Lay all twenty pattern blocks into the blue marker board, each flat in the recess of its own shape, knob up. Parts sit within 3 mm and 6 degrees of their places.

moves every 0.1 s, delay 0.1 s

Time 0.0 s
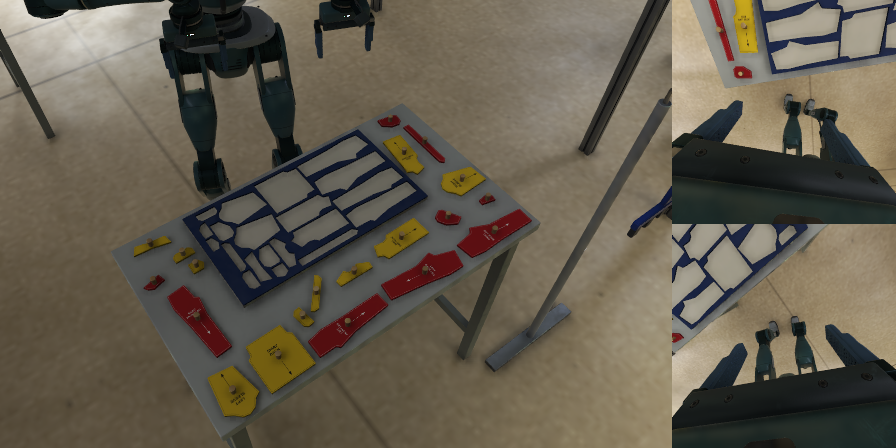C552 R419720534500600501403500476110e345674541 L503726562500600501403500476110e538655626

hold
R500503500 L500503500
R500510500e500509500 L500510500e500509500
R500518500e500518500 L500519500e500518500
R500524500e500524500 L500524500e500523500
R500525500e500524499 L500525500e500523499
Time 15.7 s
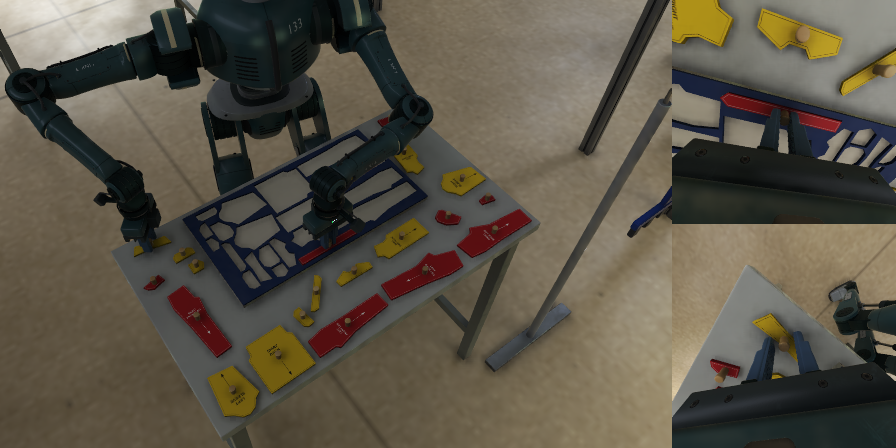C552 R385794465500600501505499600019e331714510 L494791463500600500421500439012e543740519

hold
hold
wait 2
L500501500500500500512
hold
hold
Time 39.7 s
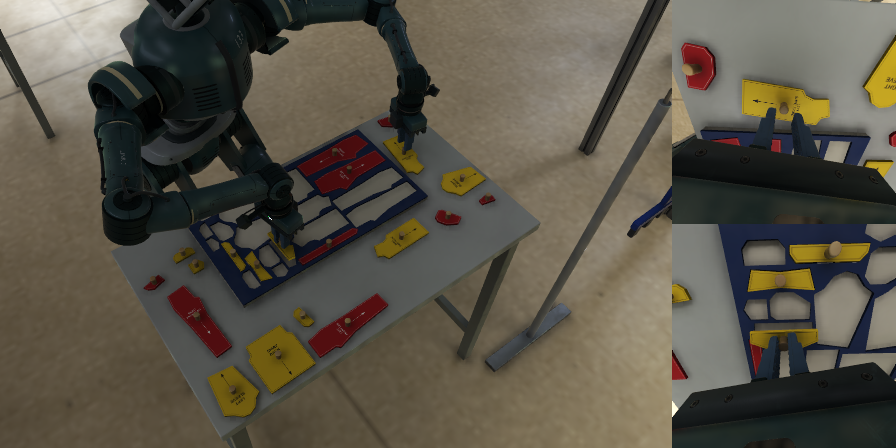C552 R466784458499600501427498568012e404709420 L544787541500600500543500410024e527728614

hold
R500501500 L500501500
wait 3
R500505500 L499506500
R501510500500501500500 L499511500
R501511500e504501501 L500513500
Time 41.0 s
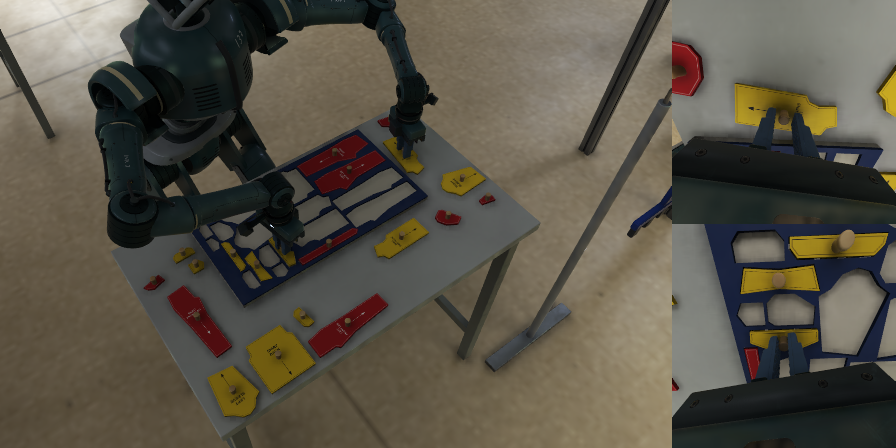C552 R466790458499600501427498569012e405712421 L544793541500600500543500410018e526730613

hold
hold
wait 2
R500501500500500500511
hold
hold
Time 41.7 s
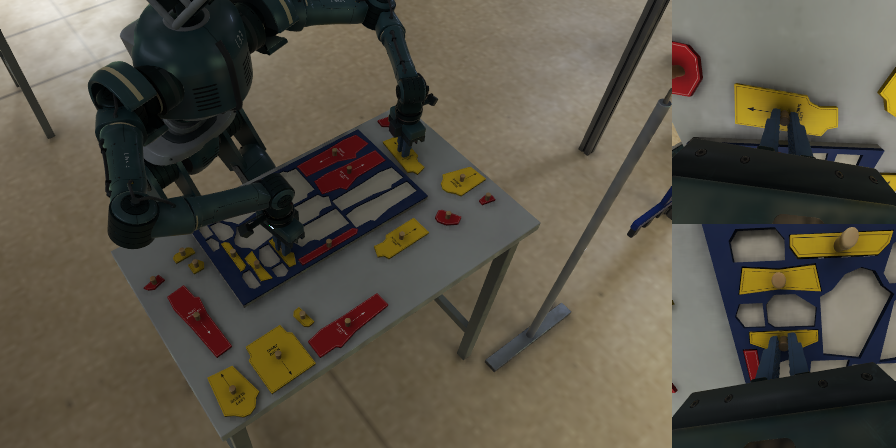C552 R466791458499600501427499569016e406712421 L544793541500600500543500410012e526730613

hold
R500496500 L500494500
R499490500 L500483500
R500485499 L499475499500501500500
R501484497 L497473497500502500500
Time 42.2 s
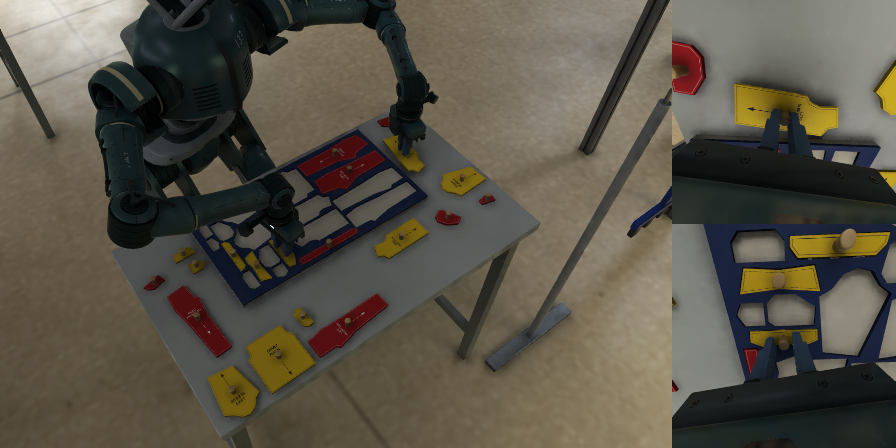C552 R466789458499600501427498569023e405710421 L544789541500600500543500410012e526728614

R502487493 L490478489500507500500
R504492486 L481486479501513500500
R506495479 L472492468501520500500
R508498473 L465497460500526500500e509505464
R509499469 L460499455500529500500e509504457
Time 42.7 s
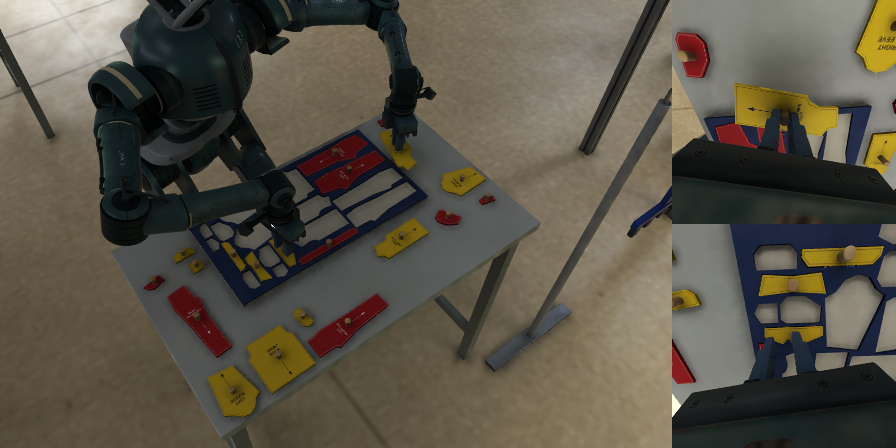C552 R468784451499600501427498569023e403709420 L535781531500600501521501402012e530729603

R509500468 L459500453500530500500
R509500469 L459500453500530501500
R510500469 L458500453499531501500
R510500469 L458500453499531500500
R510500468 L459500453499530500500
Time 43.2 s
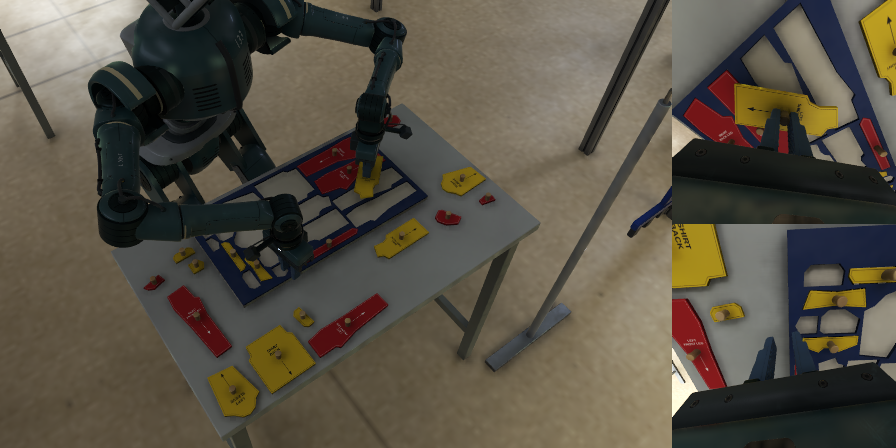C552 R473784435499600501427498569023e402710420 L513781506499600500466500406012e531732576

R509500469 L460500454500529500500
R509500469 L460500455500529500500e484497446
R508502472 L463501458499528500500e482496451
R507506476 L468503464499524500500e482498460
R505507483 L477506474499517500500e485501472
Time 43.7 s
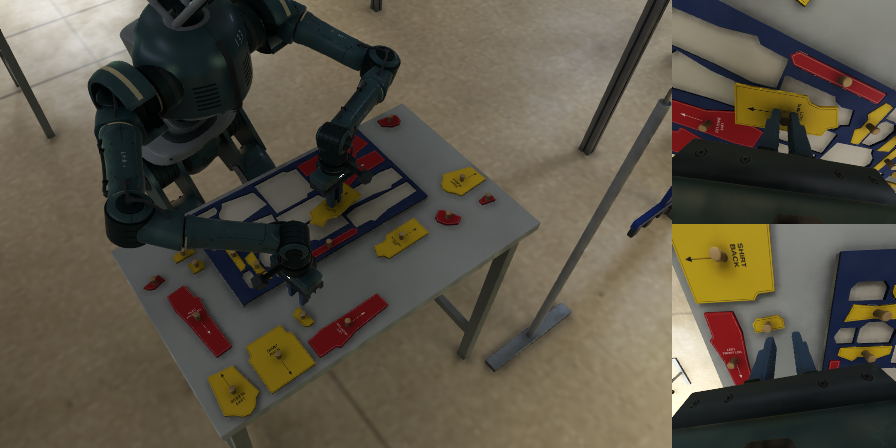C552 R478784419499600501427498569023e406712421 L493781483500600500423500436012e523732549

R504505490 L487505485500509500500
R502504496 L495506493500504500500
R501506499 L499507498
R500506499 L500506500
hold
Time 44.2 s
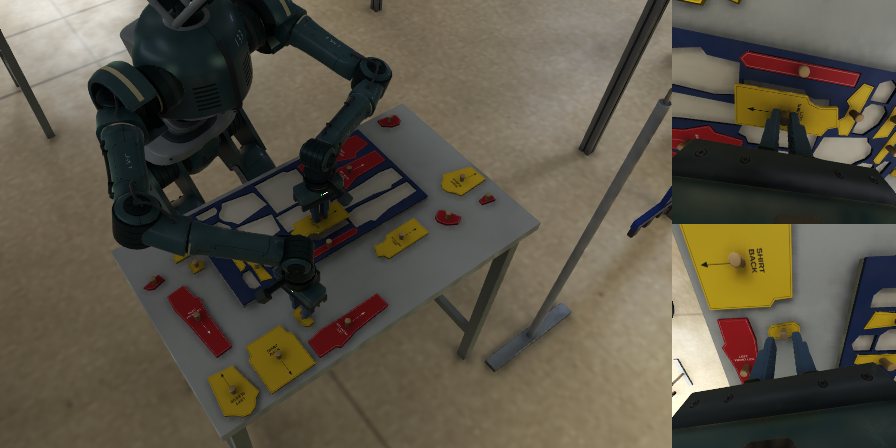C552 R479788415499600501427498569023e407713421 L488784477500600500416500446012e520733545

hold
L500500500
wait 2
R500506500 L499506500
R500511501 L499511500
R500513501 L500512500
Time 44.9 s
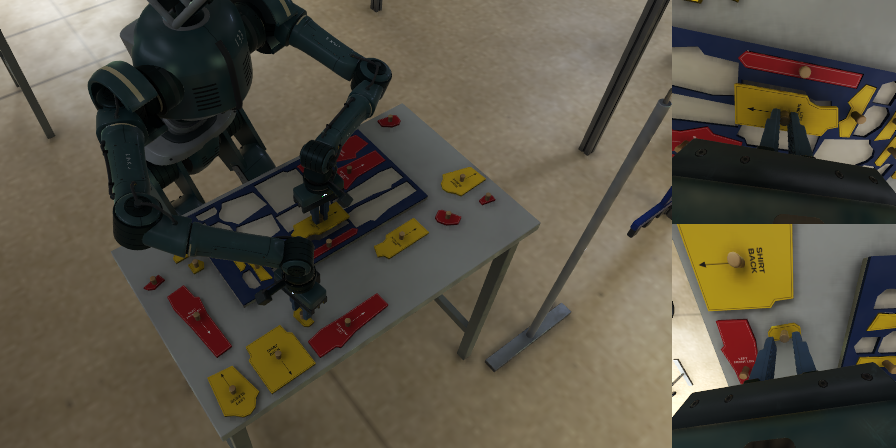C552 R479790415499600501427499569023e408715421 L488786477500600500416500446012e519734545

R500510500 L500509500
R500507500 L500507500
R500505500500500500476 L500506500
L500505500
L500504500
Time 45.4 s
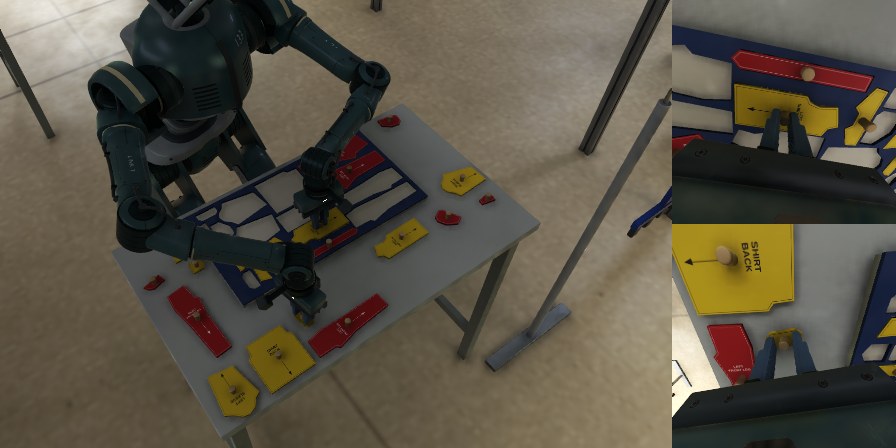C552 R479794415499600501427499569015e408716422 L488791477500600500416500446012e519736545

hold
hold
L500501500500500501512
hold
hold
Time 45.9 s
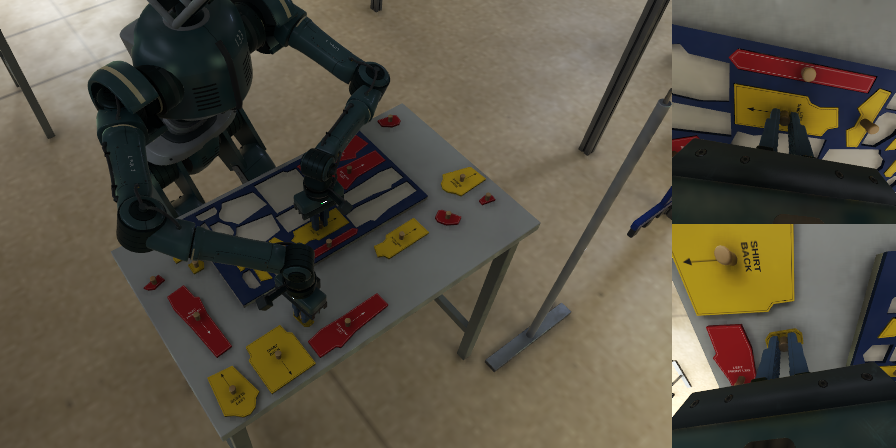C552 R479794415499600501427499569012e408716422 L488791477499600500416499446023e519737545

hold
R500498500 L500498500
R500489500 L500493500
R499478500 L501487500
R497473502500501500500 L504484500
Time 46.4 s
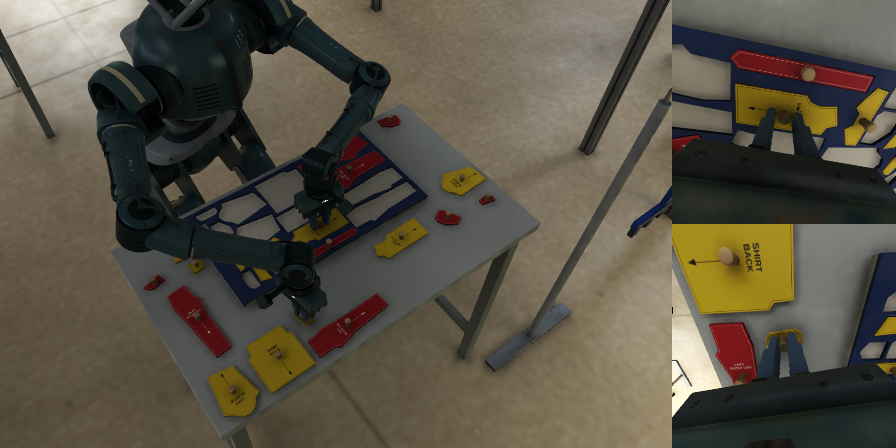C552 R479789415499600501427499569012e407714421 L488789477499600500416499446024e519735545

R494475504 L509484499
R487483511500502500500e484488496 L522489497500499500500
R477489517500503500500e478488495 L537493495500497500500
R468495524500504500500 L552497493500496499500
R462498529501505501500 L562499491500495499500e506490505
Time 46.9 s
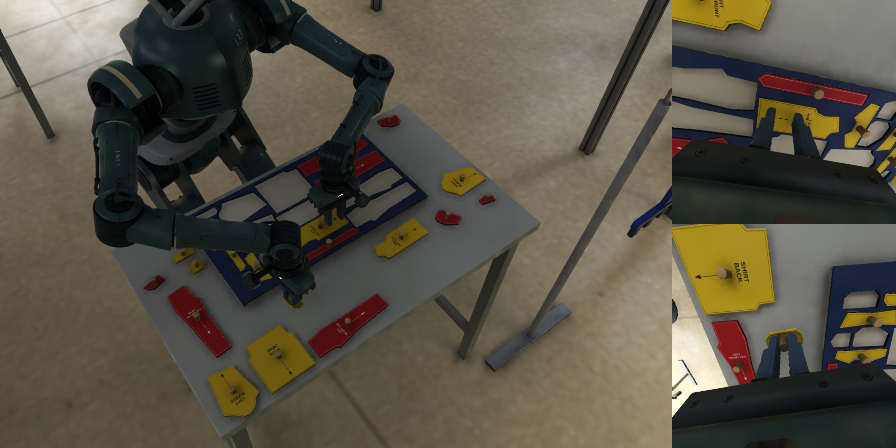C552 R470781422500600500431499572012e397708419 L503784475499600500418499443024e522732547

R459499531501506501500 L567498490500495500500
R460500531501506500500 L565500492500495500500
R464503527500505500500 L558503493500496499500
R471506522500503501500 L545505494500497499500
R481507514501502501500 L529506495500498499500
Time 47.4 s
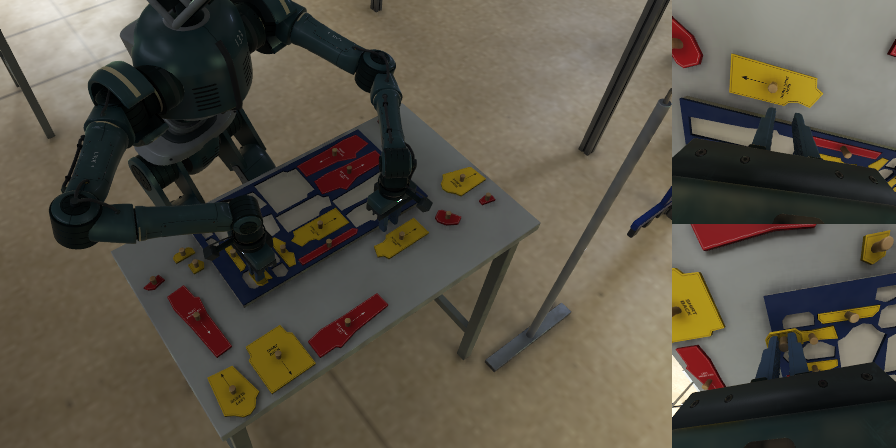C552 R451782437499600501437499578012e380708418 L534784471499600500423500437024e521727545

R490506507 L516507497
R497506503500501500500 L506508498
R499507501 L501508500500499500500
R500505500 L499505500
L499502500500500500500
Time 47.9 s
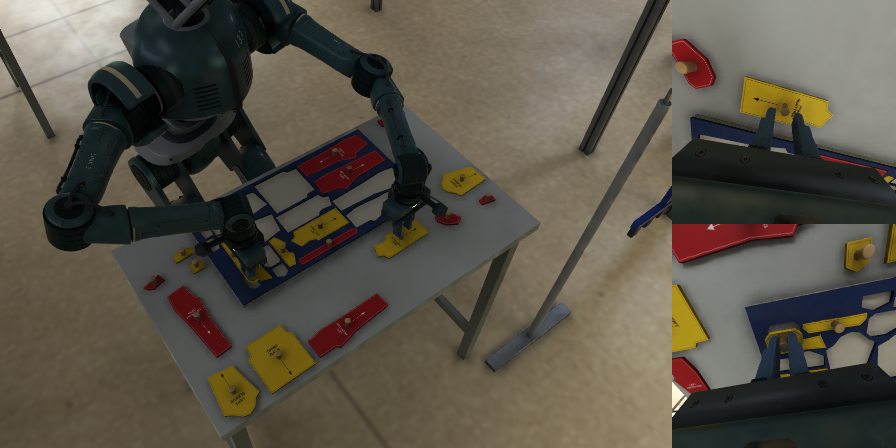C552 R448785439499600501438499579012e379710418 L538788470500600500424500435024e520728543

hold
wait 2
R500505500 L500505499
R500510500 L500511499
R500512500 L500513500
R501510500 L500511500
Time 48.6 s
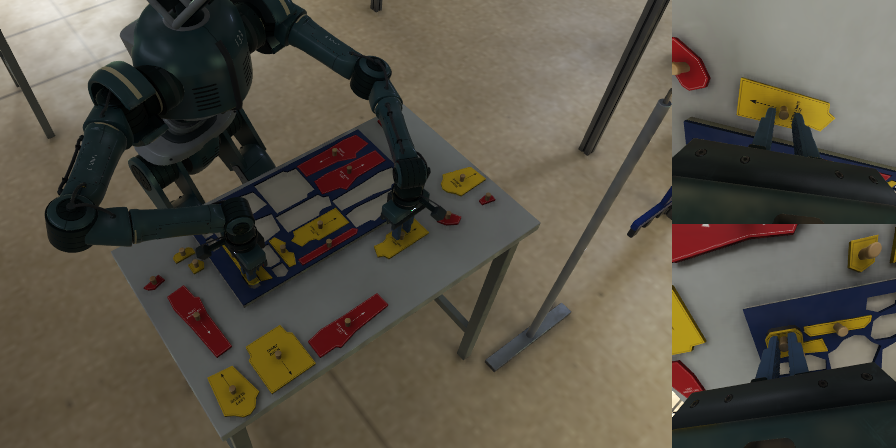C552 R448788439499600501438498579012e379711418 L538791470500600500423500436024e519730542

R501508500 L500507500
R500506500 L500505500500500500476
R500504500
R500503500
R500502500
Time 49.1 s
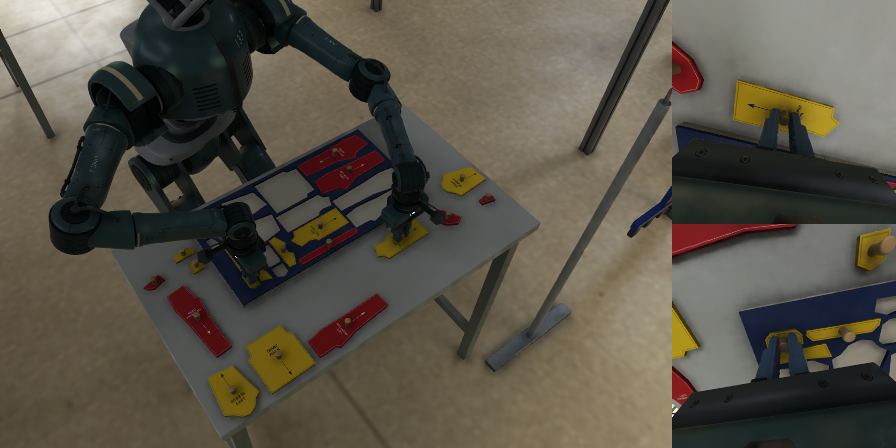C552 R448791439499600501438499579012e380712418 L538794470500600500423500436013e518731542

hold
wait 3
R500501500500500500512
hold
hold
hold
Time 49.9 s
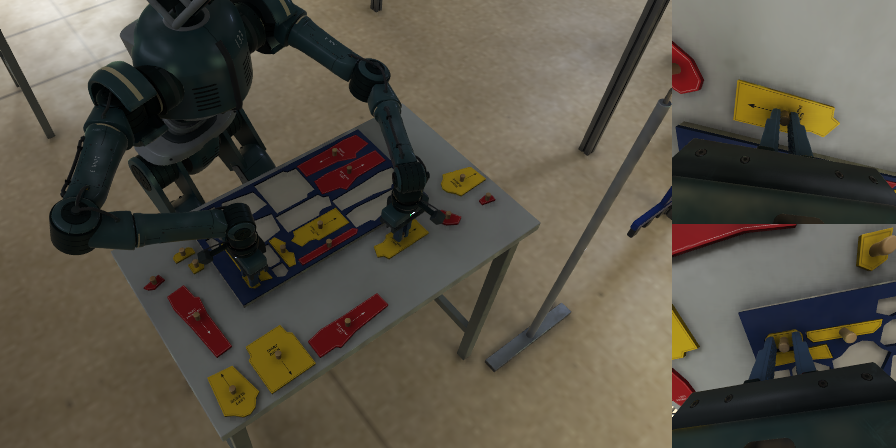C552 R448791439499600501438499579024e380712418 L538794470500600500423500436012e518731542

R500496500 L500494500
R500490500 L500483500
R500485499 L499475500500501500500
R500484497 L497474501500504500500
R499487492 L492479502500512500500e506489506
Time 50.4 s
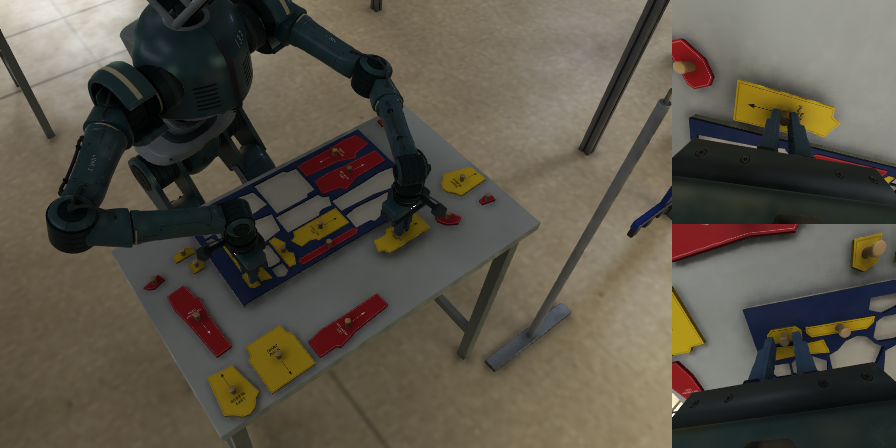C552 R448786438499600501438499579024e379711418 L537785470500600500422500437012e520728543

R499491483 L486486505500522500500e508490509
R498495475 L479491508500533500500e508497511
R498498469 L472496509500543500500e507502512
R498499464 L468499510501549500500e506501512
R498500463 L467500511501550501500e505501510
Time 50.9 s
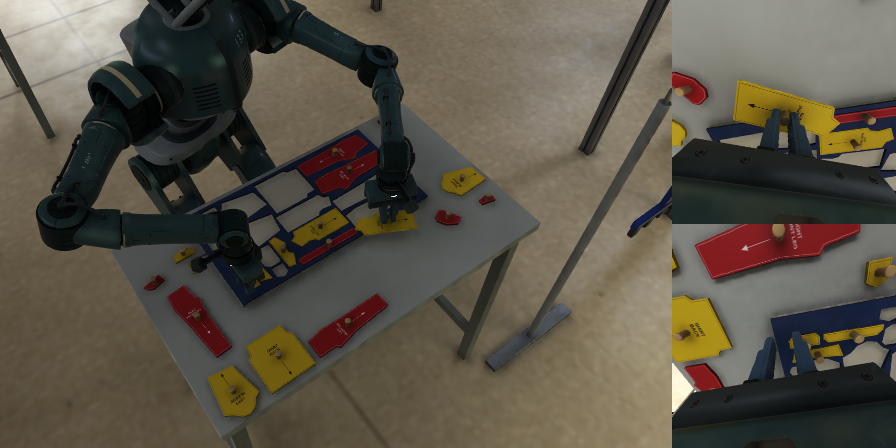C552 R447783425499600501438498579024e375710418 L525781474501600500400501496012e524726549

R498500463 L467500511501550501500e504501508
R498500463 L468500510500550500500e504499508
R498501463 L468500510500551500500
R498501463 L467500510500551501500
R498500464e507499499 L467500510501551501500
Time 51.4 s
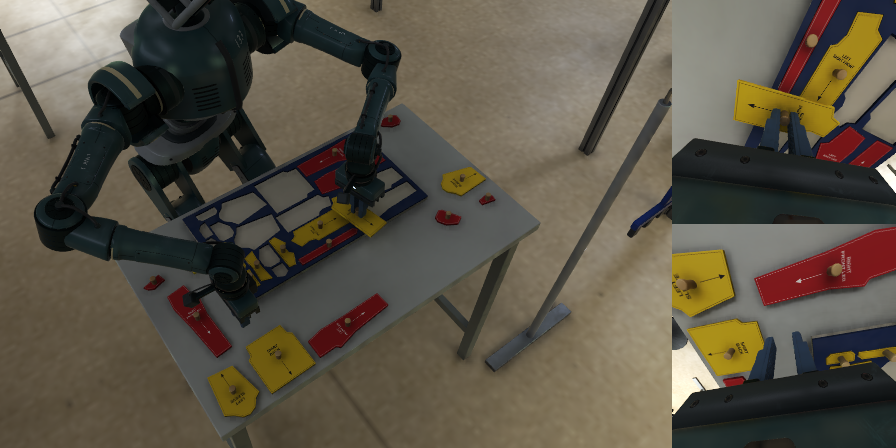C552 R446784405499600501438498579024e375711418 L508780480500600500437500578012e526726553

R498499463e509498499 L467500509500551500500
R498500463e510499499 L467500509500551500500
R498500463 L467501509500550500500
R498500463 L467499509500550500500
R498500463 L467500509500550500500
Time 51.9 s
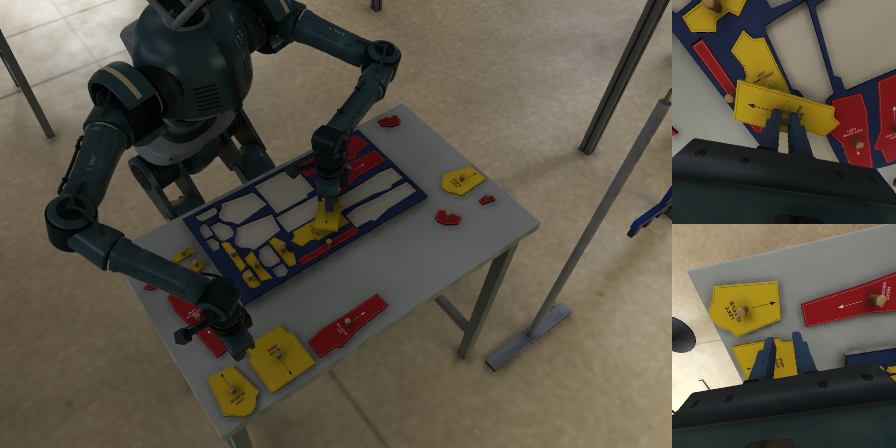C552 R445784385499600502438498579024e381711418 L490780485500600500524500597012e525726551

R498502467 L469502509501547500500e497495492
R498506472 L473505507501540500500e497498493
R499507479 L481506505500528500500e497502495
R500505488 L489506503500516501500e497503496
R500504495 L495505501500508501500
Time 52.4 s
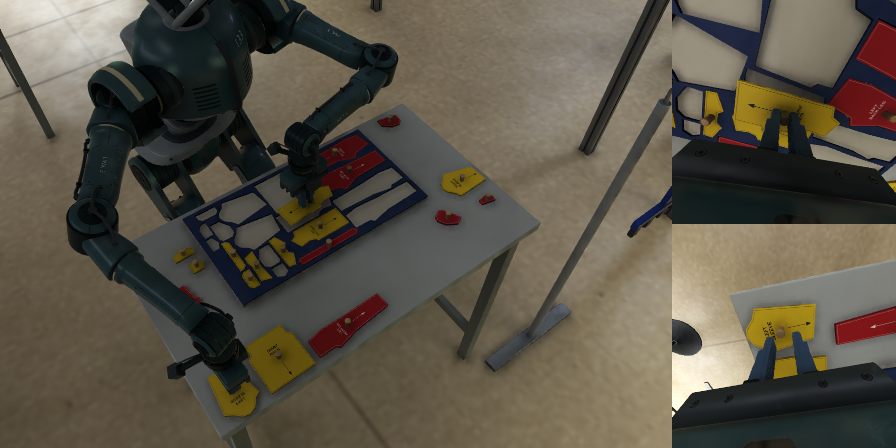C552 R445786373499600501438498579024e388713418 L478783488499600500576500565012e524725548

R500506498 L499506500
R500506500 L500506500
hold
hold
hold
hold
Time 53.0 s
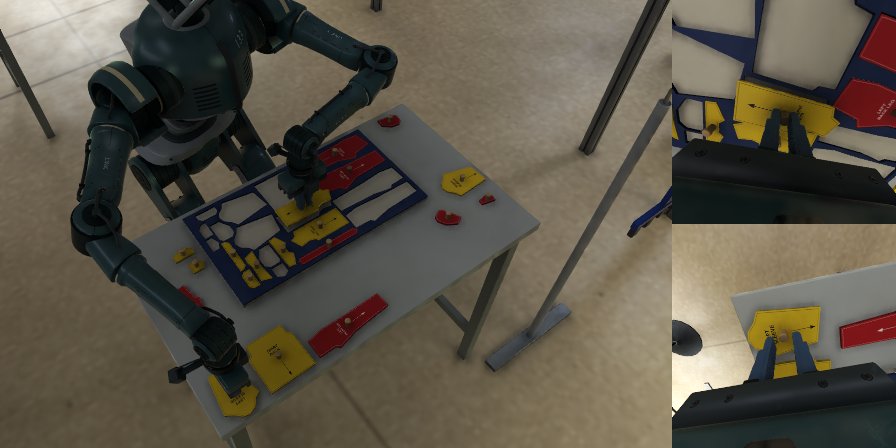C552 R445788372499600501438499579024e389714418 L478785488499600500578501563012e523726548

hold
R500506500 L500505500
R500511500 L500510501
R500513500 L500512501
R500511500 L500510500
R500508500 L500507499
R501504500500500500476 L500506500
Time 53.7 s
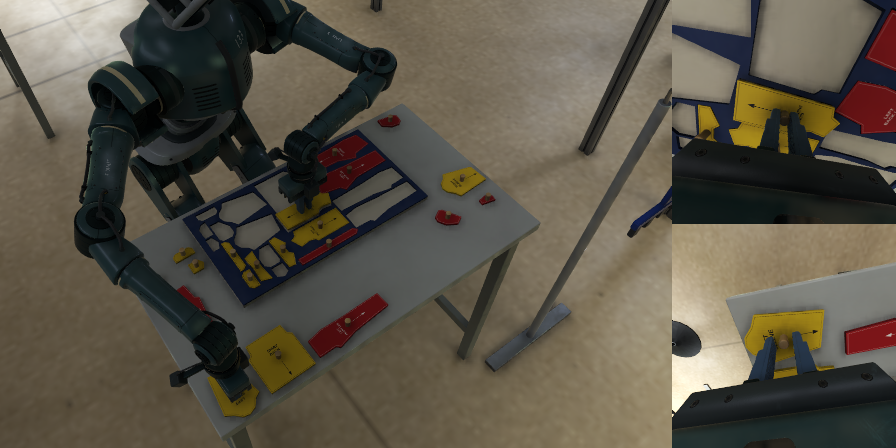C552 R444793372499600501438499579024e390717418 L478789488499600500578501563012e523729548

R501502500 L500505500
R500501500 L500504500
hold
hold
hold
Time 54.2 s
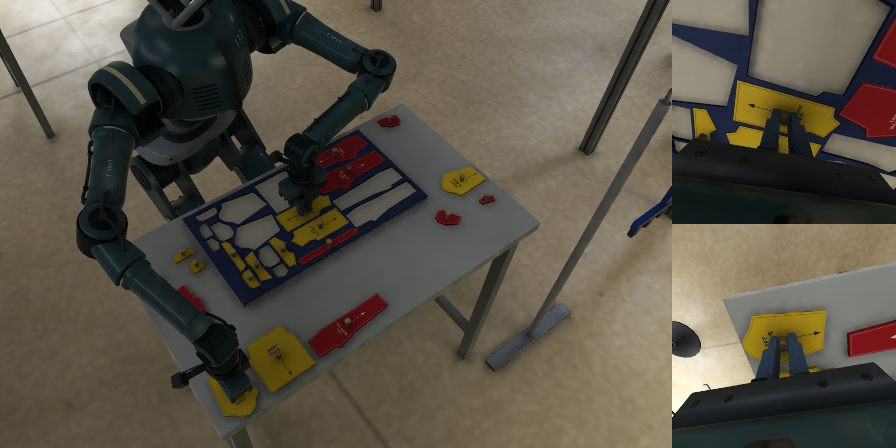C552 R445794372499600501438499579012e390717418 L478791488499600500578501563012e523730548

hold
L500501500500500499512
hold
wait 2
R500494500 L500496500
R500483500 L500489500
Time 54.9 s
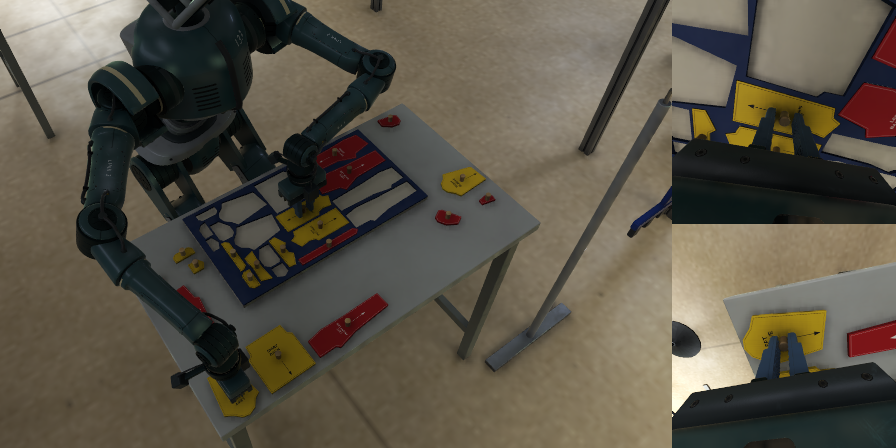C552 R444794372499600501438499579012e390717418 L478791488500600500578500563024e523729548

R500474502 L502485500
R501473505500502500500 L506484501500499500500
R501478514500507500500 L516487504500496500500
R501485528500513500500 L529491508500493500500
R502492543500519500500 L544495513500489500500
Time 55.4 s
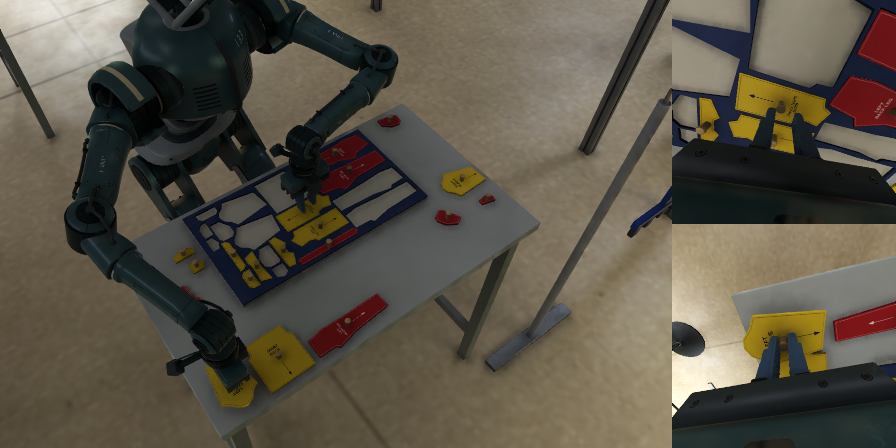C552 R445782376499600501444499583012e383711418 L483784489500600500575500566024e526726553

R503496554500525500500 L556497516500486500500
R503499561501528500500e480493502 L563499517500484500500
R503500565501529500500 L566500518500483500500
R503500565501530500500 L566500518500483500500
R503500564501530500500 L565500518500484500500e506493530
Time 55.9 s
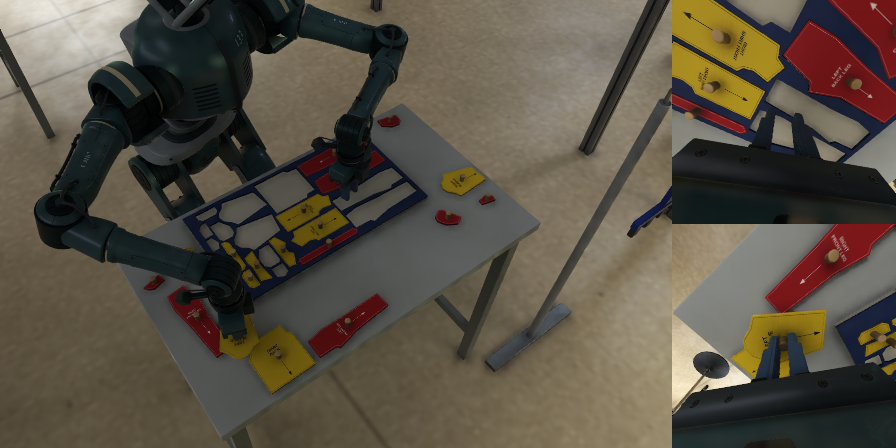C552 R446781406499600500487500599012e374708419 L513783498499600500555500584024e532724572

R503500564501530500500 L565501518500484500500
R503501564501530500500 L566500518500483499500
R504500565501530500500e517496499 L566500518500483499500
R504500565500530500500e523496498 L565500518500484500500
R503500564500530500500e530496499 L565500518500484500500
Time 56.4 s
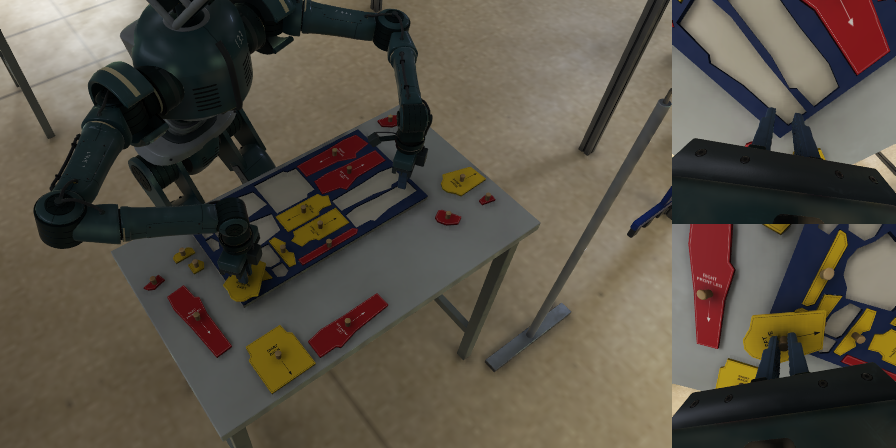C552 R447780440500600500540500592012e379707418 L548783507499600500527500596024e533722581

R503500564501530500500 L565500518500484499500
R503502557501527500500 L559502516500485499500
R503504549501524500500 L551504513500487499500
R502506536501517500500 L536506509501491499500
R501506521501510500500 L520506504501495499500
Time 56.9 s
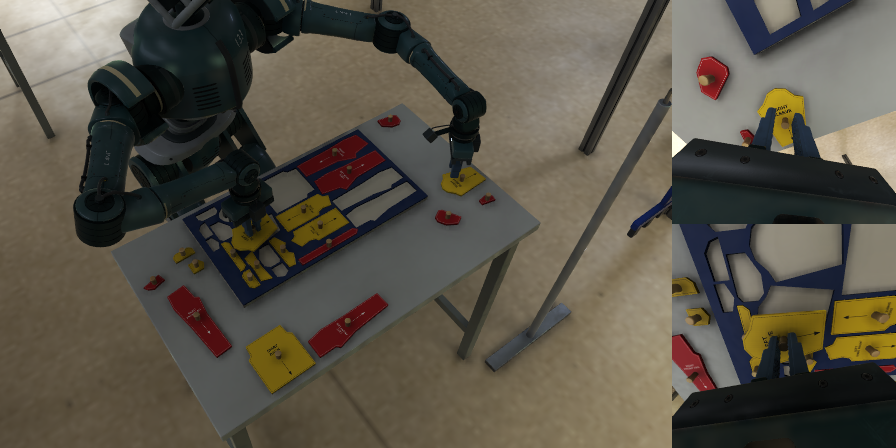C552 R449781469499600500577500564012e397708419 L579784516499600500501500600024e532722574

R500506510501505500500 L509507501
R500507503500502500500 L503508500500499500500
R500506500 L501506500
R500503499
L499501499
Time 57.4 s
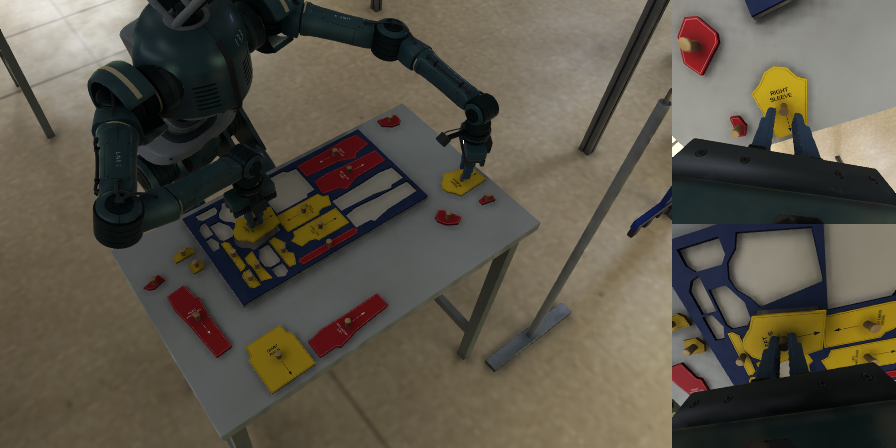C552 R449784473499600500581500559012e400710419 L582788517499600500497500600024e532723571

hold
hold
hold
R500505500e503498501 L500505500
R500511500e502502500 L500510500
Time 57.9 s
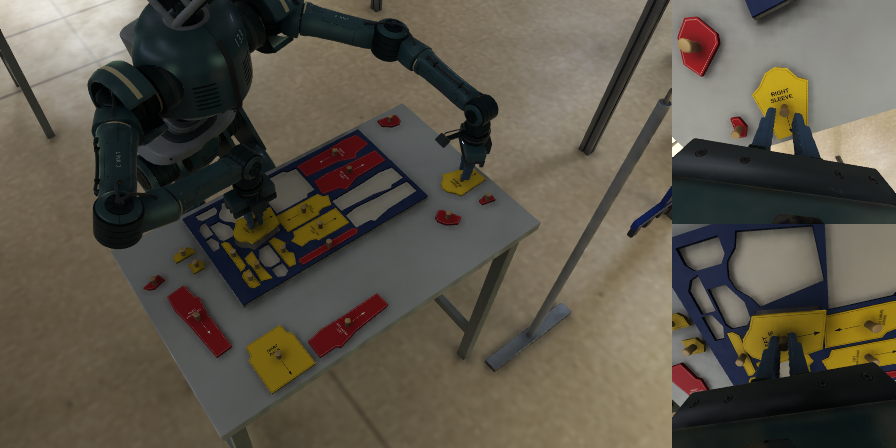C552 R449785473499600500581500559012e400710420 L582788517500600500497500600024e532724571

R500512500 L499513499
R500509500 L499511499
R500506500 L500506500e499498499
R500506500 L501505501499500499476e501499500
R500505500
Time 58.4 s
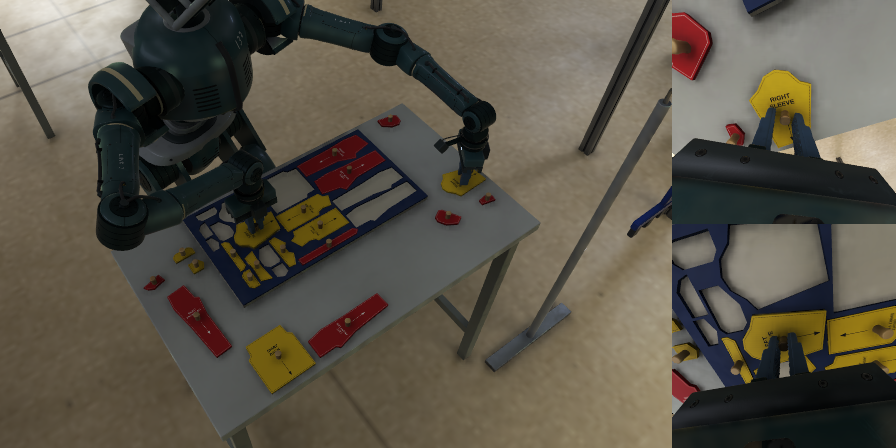C552 R449790473499600501581500559012e401712420 L582793517500600500497500600024e531726571

R500504500 L500501500500500500500
hold
hold
L500500500
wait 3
R500501500500500500512
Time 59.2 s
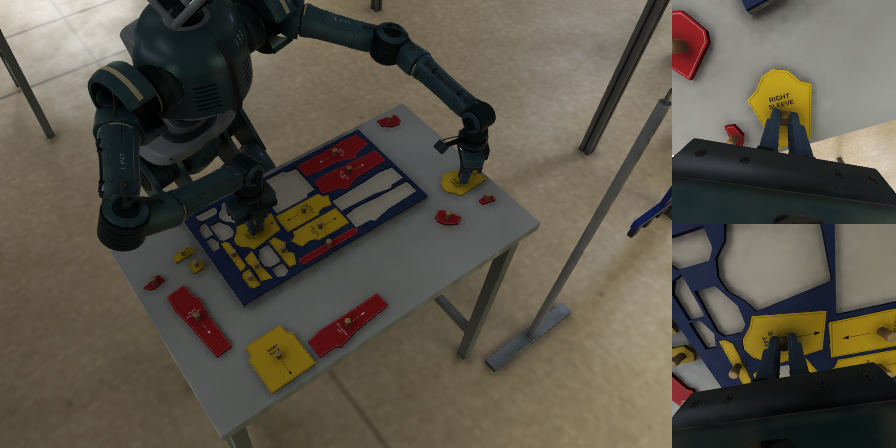C552 R449791473499600500581500559012e401712420 L582793517500600500498500600013e531726571

hold
hold
hold
R500496500 L500494500
R500490500 L500483500
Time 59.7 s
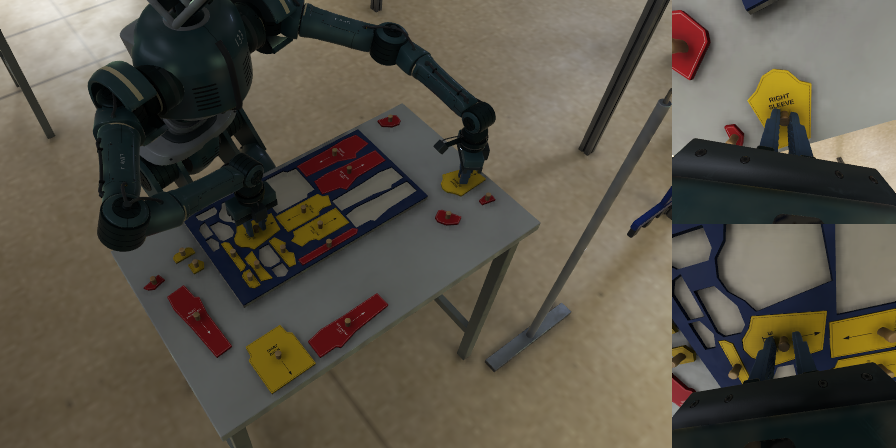C552 R449791473499600500581500559024e401712420 L582793517500600500497500600013e531726571

R501485499500499500500 L498474500
R501484497500498500500 L495473500
R501487492500496500500 L486478497
R503492484500491500500 L472485495500499500500
R505496475500486500500 L456491493
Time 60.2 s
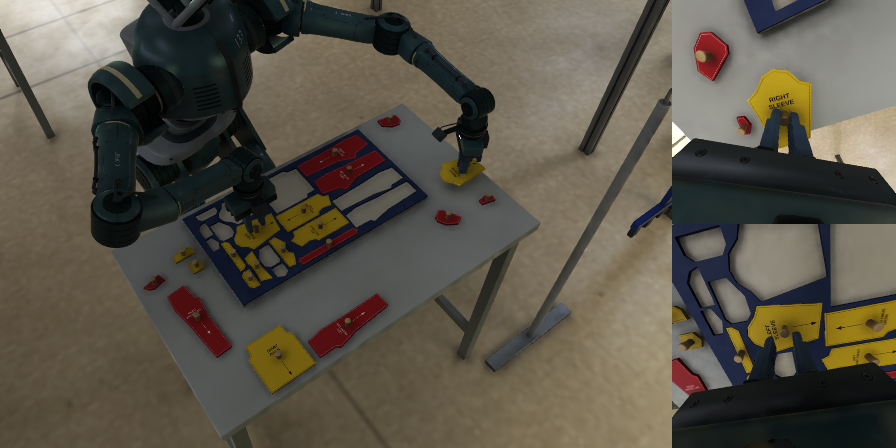C552 R450784469499600501577500564024e398708419 L576781515500600500497500600013e533721577

R507498468500483500500 L445496491500499501500e502496520
R507499465500481500500 L438499489500499501500
R508500463500480500500 L435500489500498501500
R508500463500479500500 L434501489
R508500463499479500500 L434501489
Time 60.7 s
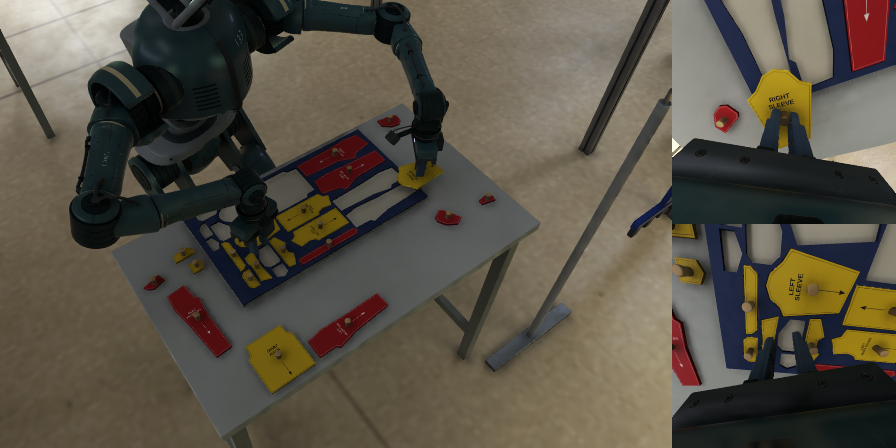C552 R454784451499600501551499586024e389708418 L544780510500600500495500600013e533721585

R507500463499479500500 L434501488500499501500
R508500463500479500500 L434501488500498501500
R508500463500480500500 L434500488e498502477
R508500464500480500500 L435500489501499500500
R508500463500479500500 L435500489500498500500
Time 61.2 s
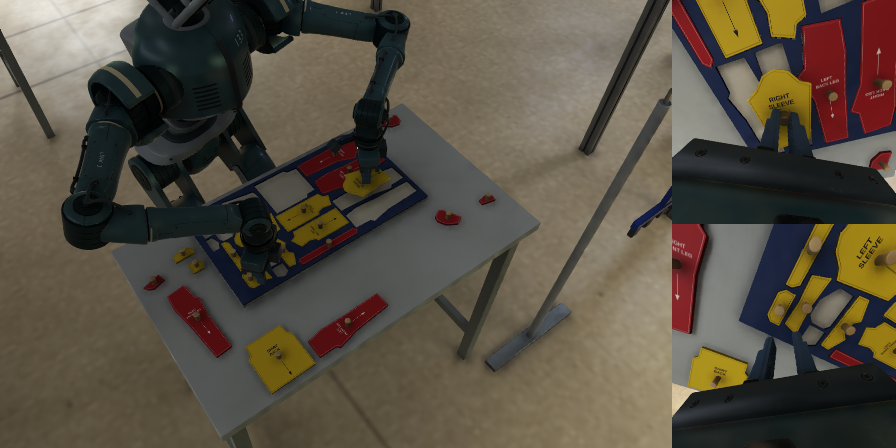C552 R458784432499600501516499599024e387708418 L510780504500600500493500600013e533723576

R508500463500479500500 L435501489
R508500463499479499500 L434500489500499501500
R507500463499479499500 L435500489500499501500
R507500463500479500500 L435500489500498501500e482506454
R508500463500479500500e513500501 L435500489e477503451
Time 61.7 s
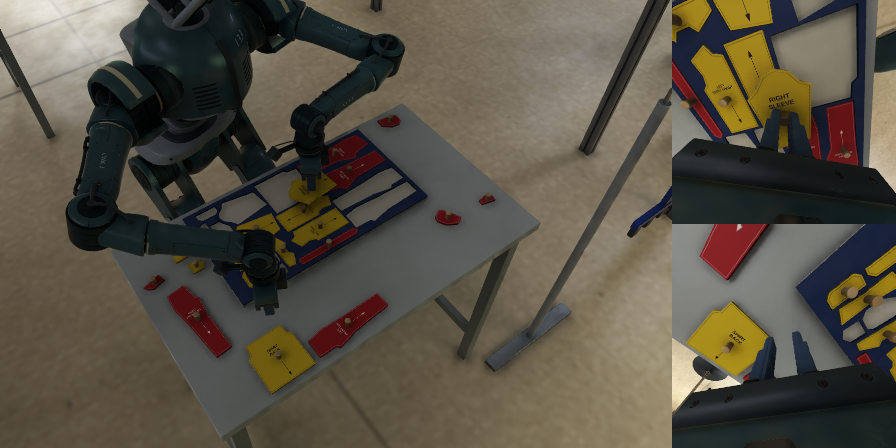C552 R462784412499600501479499598024e390710418 L476780498500600500490500599013e526727554

R509500464500479500500 L436500489500499500500
R508499463499480500500 L436500489500498500500
R507502467499481500500 L441501490
R506506472499484500500 L450503491
R505507480500488500500 L464505494
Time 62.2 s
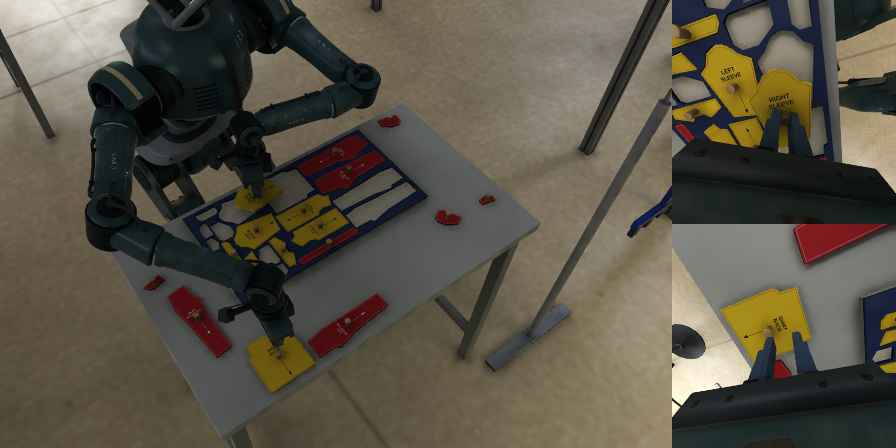C552 R466785395499600501447498585024e398712419 L444781493500600501488499599013e509729530

R503505488500493499500 L479506497500499501500
R501505495 L490507498
R500506498499499500500 L497507499
R501506500 L500506500
hold
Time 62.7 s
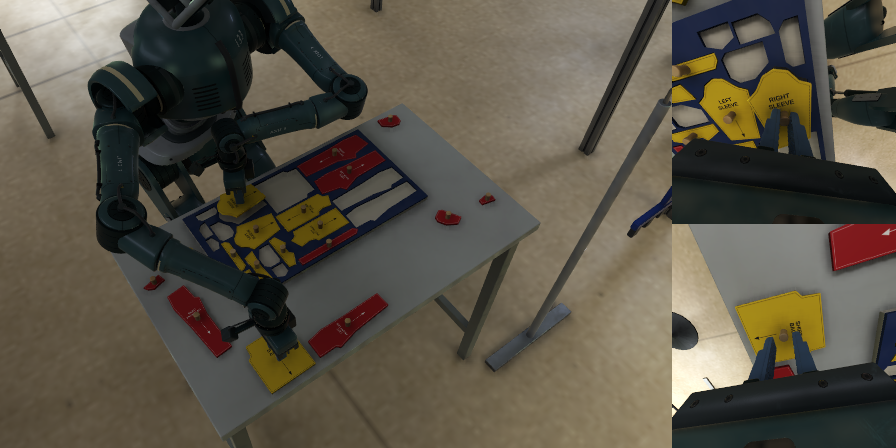C552 R467788391499600501441499581024e400714420 L438784492499600501487499599013e505731527

R500501500
hold
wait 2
R499505500 L500506500
R499511500 L500511500
R500513500 L500512500
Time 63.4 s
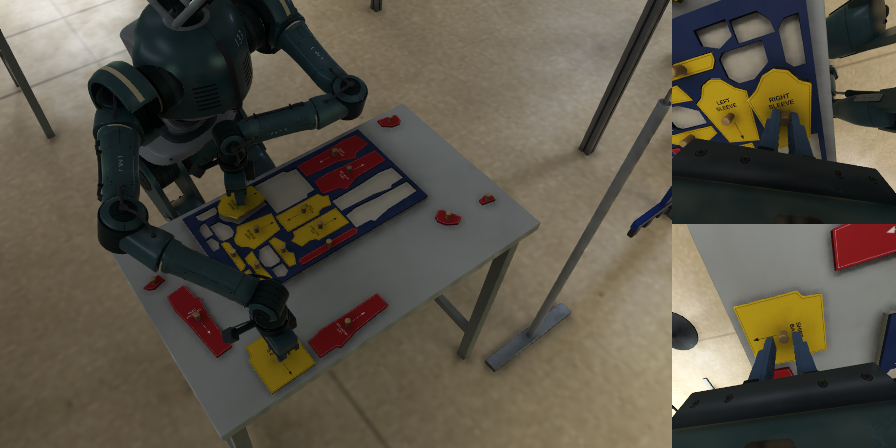C552 R466790391499600501441499581024e401715420 L438786492499600501487499599013e505733527

R501511500 L500510499
R500507500 L500508500499500499500
R500505500500500500476 L499506500
L499504500
L500503500
